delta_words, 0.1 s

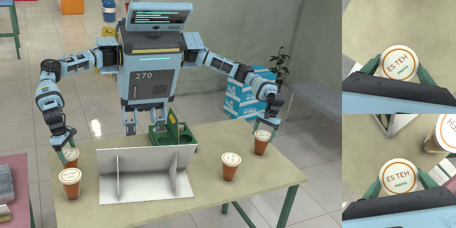R -412 964 1244, 26 96 -5, -20 1 -98, 89. L 549 962 1486, -18 97 -19, -70 1 71, 90. Base. Camera 1073, 3 50 87, 100 -6 0

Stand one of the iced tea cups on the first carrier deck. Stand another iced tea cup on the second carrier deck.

R right 0 close 11 L left 4 up 23 away 1 tipaway 0 close 12 B500500500
